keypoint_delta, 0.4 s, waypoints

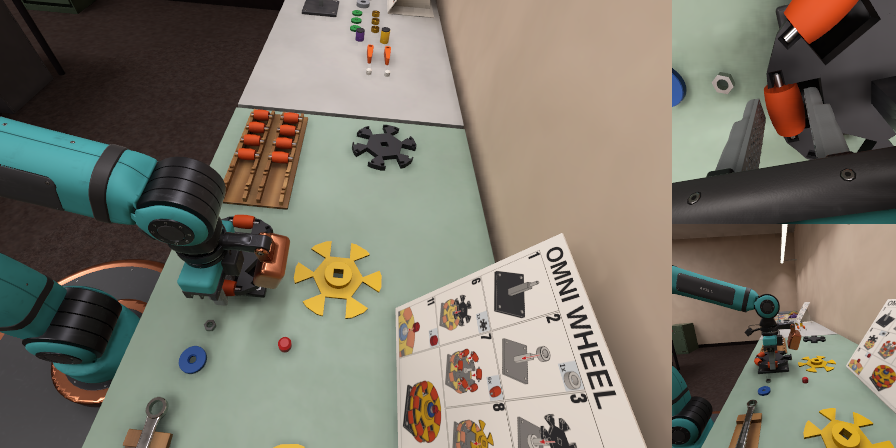R -165 535 263, 0 100 1, 8 -1 100, 34. Camera 581, 4 80 60, 100 -5 0

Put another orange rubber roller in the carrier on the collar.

R500487502502500504501500495
